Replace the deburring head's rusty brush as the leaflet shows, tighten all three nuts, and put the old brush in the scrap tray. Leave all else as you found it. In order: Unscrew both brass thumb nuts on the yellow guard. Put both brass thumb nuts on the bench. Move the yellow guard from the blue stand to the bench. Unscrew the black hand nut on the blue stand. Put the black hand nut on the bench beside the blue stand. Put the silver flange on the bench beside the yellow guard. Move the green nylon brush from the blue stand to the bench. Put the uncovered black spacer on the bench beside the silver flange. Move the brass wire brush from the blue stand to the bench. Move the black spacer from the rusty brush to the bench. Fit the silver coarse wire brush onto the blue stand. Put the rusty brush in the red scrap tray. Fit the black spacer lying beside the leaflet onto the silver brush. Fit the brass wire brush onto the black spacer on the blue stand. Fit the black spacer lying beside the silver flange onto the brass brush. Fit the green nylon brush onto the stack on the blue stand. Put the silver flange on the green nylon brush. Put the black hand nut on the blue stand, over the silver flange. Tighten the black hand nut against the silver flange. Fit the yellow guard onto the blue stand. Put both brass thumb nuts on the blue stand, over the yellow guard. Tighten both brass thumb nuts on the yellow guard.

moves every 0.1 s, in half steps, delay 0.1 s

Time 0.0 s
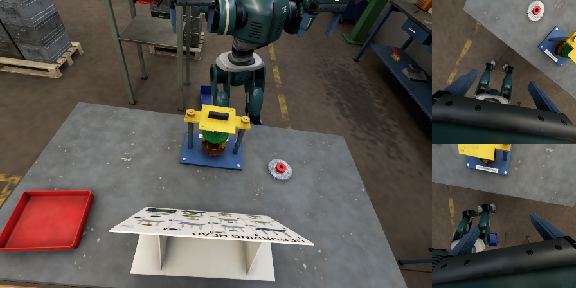C551 R489581435499600500406499467110e456539501 L597574439500600501406501467110e642534497

hold
B501499499
B504495495
B507490490
B511485485
B514480481
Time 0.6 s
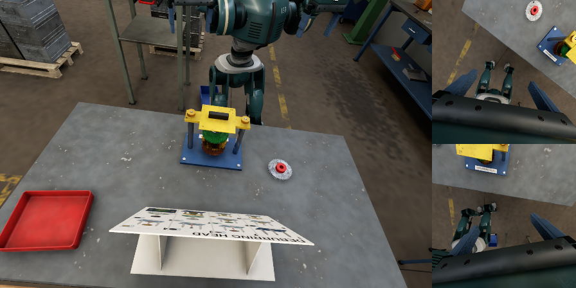C551 R487581435499600500405499468110e454539500 L595574437500600500405500468110e640534494

B518475477
B520472473
B522469470
B524466467
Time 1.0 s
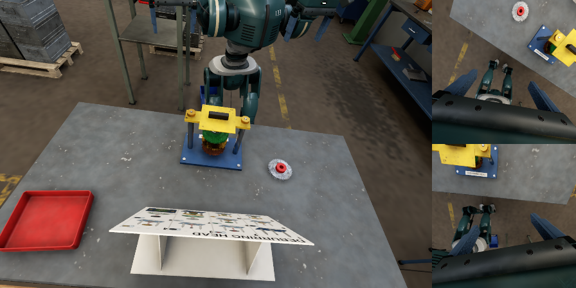C551 R473581430499600500403499475110e444539498 L580574425500600501403501474110e629534478

B526463465
B526462463
B526462463
B526462463
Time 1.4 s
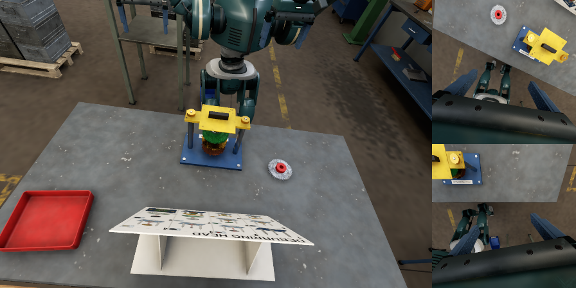C551 R451581424499600500401499485110e430539495 L557574408501600501401501485110e612534457

B526463464
B526464465
B524466468
B521469471
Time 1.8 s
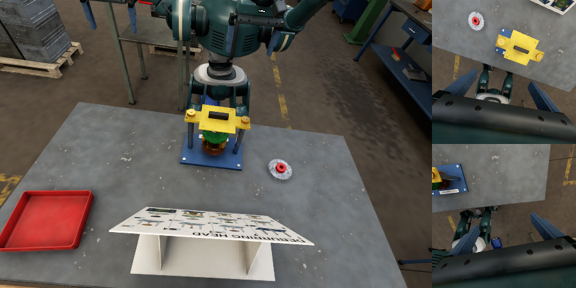C551 R424581421500600500400500497110e410539494 L528574392501600501400501497110e586534432

B519473474
B517477477
B514481482
B510486486
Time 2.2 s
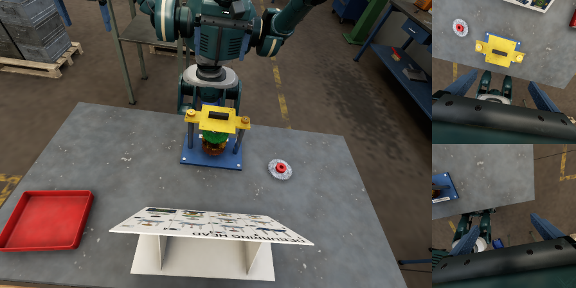C551 R408581421500600501400500504110e400539494 L509574384501600501400501504110e571534420

B507491491
B503496496
hold
hold
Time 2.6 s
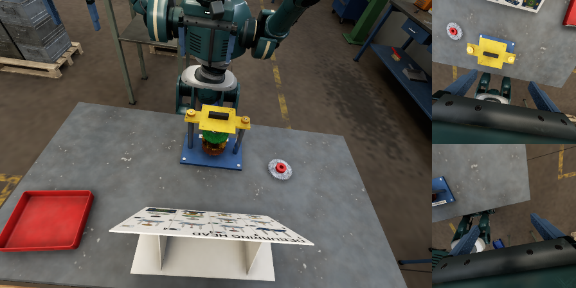C551 R403581421500600501400500507110e398539494 L503574382501600500400501507110e567534418

hold
hold
R479508482491506506460 L492508475490508504460
R455514463479512513460 L485516445476518510460
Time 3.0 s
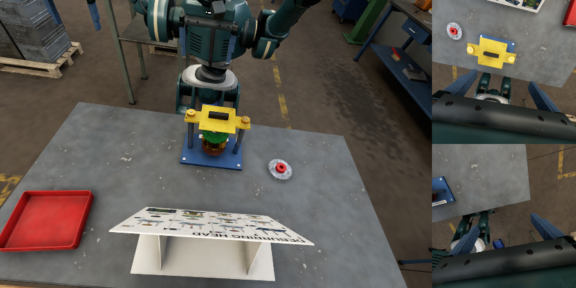C551 R403581421499600500400499507108e398539494 L503574382500600500400500507110e567534417

R428516442466518520460 L476522411459530513460
R407514426455522525460 L469518387446540514460e514514486
R396506415446522528463 L462506374435550514460e518514487
R396496412440520528500 L458488375428554512466e523518486
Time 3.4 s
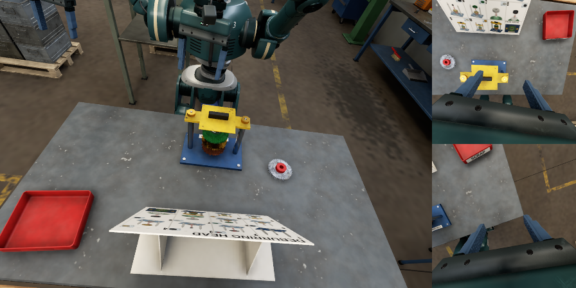C551 R389584410485596478403489520077e395542495 L499578365489596474404497528082e569537415

R399482409431516527500 L454468385422560510500e527520485
R404468406424512525500 L452452401418562505500e528518486
R423452402415504519500 L454440422417560501500e528516489
R450440401408494515500e470552504 L456436445419558495500e527516490
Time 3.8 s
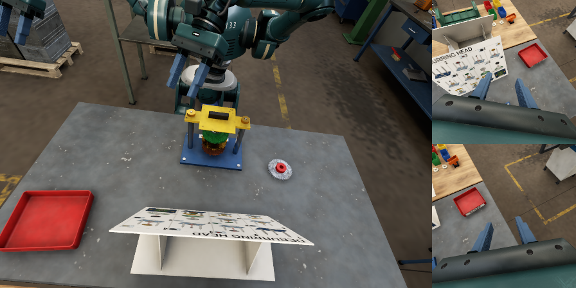C551 R367581390464571440409486538049e391549498 L489573340464569438424517563048e574541411

R495432404408480507500e459578496 L459434467419556493500e527516493
R539430411412466500500 L460430486417554490500e525514494
R578432423422456495500 L463432508415554488500
R605440435436452493500 L467438527415552485500
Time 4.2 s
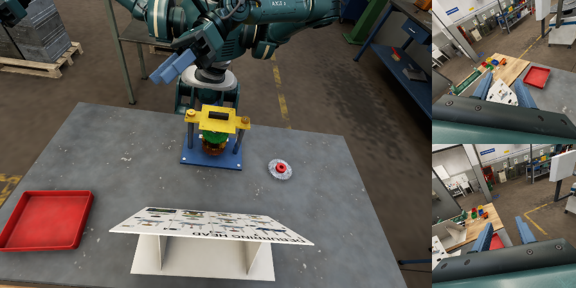C551 R366566368475511404404507525049e379574494 L479557332434526429459566563048e581545409

R623446448449448491500 L474448545412552483500
R629452462460448491500 L481458558412550483500
R629460474470448493500 L486472571412548483500
R629466482477450497500 L491486582412546483500
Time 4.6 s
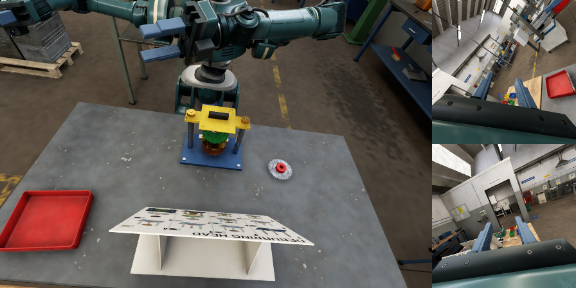C551 R392555358512477403403516484049e375589481 L474547343412497453487597519048e588555405

R627472489482450498500 L500504591411546481500
R630476498486450503500 L507518595410548483500
R630482503491450506500 L515536598411548481500
R630490509494452506500 L524550598411548481500e524518502
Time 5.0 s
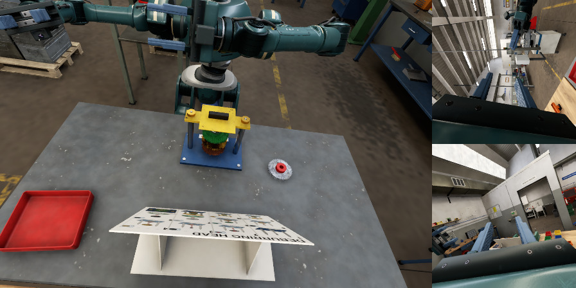C551 R417549356542466416413513452049e375592471 L473548360401491486496593464048e593561403

R629496516497452508500 L533564594412548483500e520512503
R631500522499452513500 L542580588412550483500
R629508527503454517500 L552590578415552483500
R626518530506456520500 L559594568418552483500
